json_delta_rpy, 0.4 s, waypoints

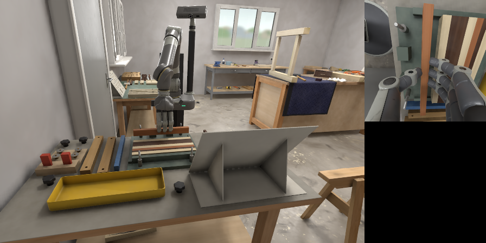R 608 -39 939, 5 1 -100, 99 13 5, 12, tips 0 -19 175, 30 16 177, 0 16 178, -30 17 177. Base. Camera 1546 -4 1353, -93 6 -37, 5 100 3

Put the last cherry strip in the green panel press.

{"arm": {"position": {"x": 0.8, "y": -1.2, "z": -21.0}, "rotation": {"roll": -2.6, "pitch": -0.4, "yaw": -0.4}, "grip": 0.00, "thumb": {"thumb_x": 0.0, "thumb_y": 22.7, "thumb_z": -10.6}, "index": {"index_x": 0.0, "index_y": -12.9, "index_z": -5.0}, "middle": {"middle_x": 0.0, "middle_y": -12.4, "middle_z": -4.5}, "ring": {"ring_x": 0.0, "ring_y": -12.1, "ring_z": -4.5}}, "base": {"forward": -0.2, "left": 0.0, "turn_left": 0.0}}
